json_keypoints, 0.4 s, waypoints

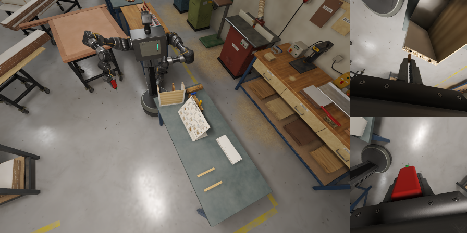R 505 -426 507, 0 0 -100, 72 -69 0, 42. L 426 -4 314, 7 -34 -94, 98 20 0, 6. Base. Camera 1526 -146 1575, -45 15 -88, 26 96 4
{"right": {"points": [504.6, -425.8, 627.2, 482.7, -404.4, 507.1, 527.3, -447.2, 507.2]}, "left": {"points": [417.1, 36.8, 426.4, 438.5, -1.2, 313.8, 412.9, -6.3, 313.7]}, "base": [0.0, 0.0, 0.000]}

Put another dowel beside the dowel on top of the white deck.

{"right": {"points": [504.6, -424.9, 628.8, 486.0, -406.8, 508.7, 523.8, -442.9, 508.8]}, "left": {"points": [417.5, 35.7, 416.7, 435.8, -3.0, 304.2, 416.2, -6.9, 304.1]}, "base": [-0.2, 0.0, -0.001]}
